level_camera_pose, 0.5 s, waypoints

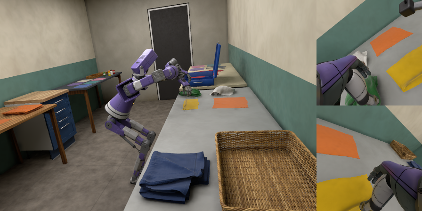R 198 491 1941, -1 100 1, 53 1 -85, 59, tips 14 9 124, 21 84 125, 4 84 125, -13 84 122. L 218 436 2214, 0 100 0, -98 0 21, 59, tips 15 -10 125, 21 -84 125, 4 -84 125, -13 -85 122. Base. Camera 608, -3 28 96, 99 12 0
R550623735499600501553501415059t500500500i500500500m500500500r500500500 L554609804500600500402500521059t500500500i500500500m500500500r500500500 B500500500

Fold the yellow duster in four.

R557633745499600500497500400060r500499500 L557604818500600500402500521059t500501500
